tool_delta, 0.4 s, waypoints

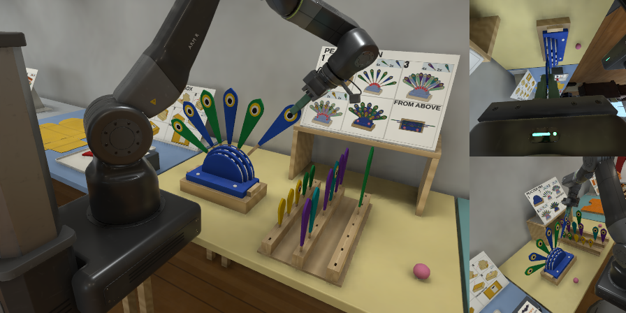R 181 226 874, -55 77 33, -52 0 -85, 3. Base. Camera 557, 1 40 92, 100 -3 0

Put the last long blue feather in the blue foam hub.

R500500510500498500497 B500500500
